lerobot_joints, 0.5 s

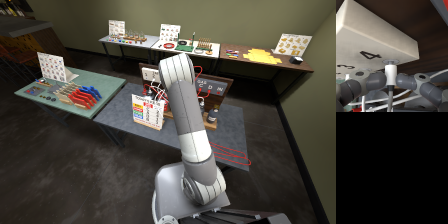R joints -15 39 -26 105 126 33 10, 825 -22 1053, 83 11 -54, -39 -57 -72, 11, tips 0 -19 158, 30 107 171, 0 15 159, -30 95 176. Torso joints 805. Base. Camera 15 142 1669, 62 -12 -77, -19 -98 0
{"j1.pos": -15.0, "j2.pos": 38.7, "j3.pos": -26.4, "j4.pos": 104.9, "j5.pos": 125.5, "j6.pos": 33.4, "j7.pos": 9.7, "grip.pos": 7, "thumb_x.pos": 0.0, "thumb_y.pos": -19.5, "thumb_z.pos": 157.8, "index_x.pos": 30.3, "index_y.pos": 106.9, "index_z.pos": 171.1, "middle_x.pos": 0.0, "middle_y.pos": 14.6, "middle_z.pos": 158.9, "ring_x.pos": -30.3, "ring_y.pos": 95.3, "ring_z.pos": 175.9, "t1.pos": 804.6, "forward.pos": 0.0, "left.pos": 0.0, "turn_left.pos": 0.0}

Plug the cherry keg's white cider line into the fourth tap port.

{"j1.pos": -13.8, "j2.pos": 39.6, "j3.pos": -25.7, "j4.pos": 103.2, "j5.pos": 124.0, "j6.pos": 33.1, "j7.pos": 11.1, "grip.pos": 0, "thumb_x.pos": 0.0, "thumb_y.pos": -5.0, "thumb_z.pos": 149.6, "index_x.pos": 30.3, "index_y.pos": 108.5, "index_z.pos": 169.6, "middle_x.pos": 0.0, "middle_y.pos": -7.7, "middle_z.pos": 146.6, "ring_x.pos": -30.3, "ring_y.pos": 95.1, "ring_z.pos": 175.9, "t1.pos": 804.7, "forward.pos": 0.1, "left.pos": 0.0, "turn_left.pos": 0.0}
